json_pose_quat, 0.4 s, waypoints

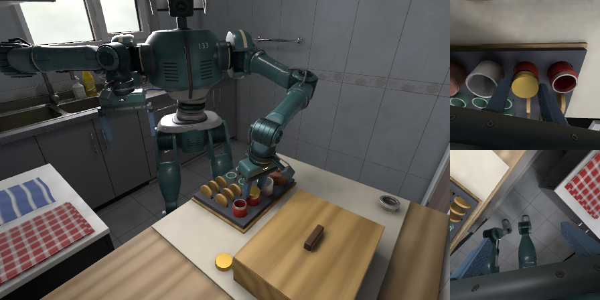R 368 -200 245, 0 0 -100, -1 -100 0, 110. L 503 128 79, -20 -6 -98, 34 -94 -1, 43. Base. Camera 1050 -77 534, -86 19 -48, 23 97 -3
{"right": {"position": [0.368, -0.200, 0.245], "rotation": [0.001, 1.000, -0.004, 0.001], "gripper": 0.110}, "left": {"position": [0.503, 0.128, 0.079], "rotation": [0.015, 0.980, 0.173, -0.103], "gripper": 0.043}, "base": [0.000, 0.000, 0.000]}

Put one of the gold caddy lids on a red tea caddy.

{"right": {"position": [0.367, -0.200, 0.245]}, "left": {"position": [0.501, 0.127, 0.079], "rotation": [0.017, 0.980, 0.172, -0.099], "gripper": 0.037}}
